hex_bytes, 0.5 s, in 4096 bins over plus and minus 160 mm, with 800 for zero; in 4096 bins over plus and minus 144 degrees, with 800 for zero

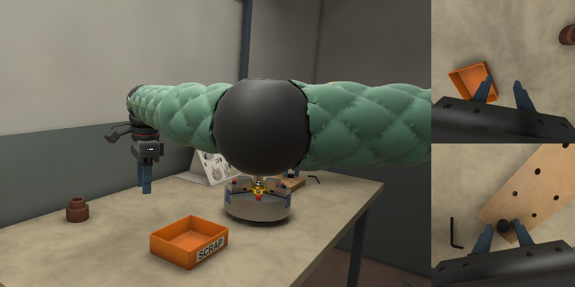R 327 409 1400, 0 100 0, -92 0 -38, 44. L -167 299 861, -1 100 0, -41 0 91, 46. Base. Camera 451, 1 21 98, 100 -5 0

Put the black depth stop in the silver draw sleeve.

7FE8007F38028017FFFFF800800800800800800956800800800
